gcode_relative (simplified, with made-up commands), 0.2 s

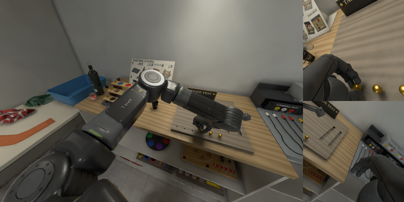R 401 -301 233, 9 2 -100, 96 26 9, 72, tips 15 3 125, 24 90 126, 6 90 125, -10 40 66, -21 39 59. L 528 54 47, 0 0 -100, -69 -72 0, 8, tips 15 -34 125, 24 -57 125, 7 -56 126, -10 -40 65, -22 -39 59. Base. Head 37 34. Camera 85 51 512, 63 50 -59, 60 -80 -3

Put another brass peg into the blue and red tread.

T2 G91 G1 X-0.2 Y-0.3 Z0.9 A0.0 B0.0 C0.0 S0.0
T2 M100 (thumb) 0.5 -2.0 -0.8
T2 M100 (index) -0.1 1.1 -0.1
T2 M100 (middle) 0.0 0.9 -0.3
T2 M100 (ring) 0.0 0.0 -1.0
T2 M100 (little) 0.4 0.1 -1.5
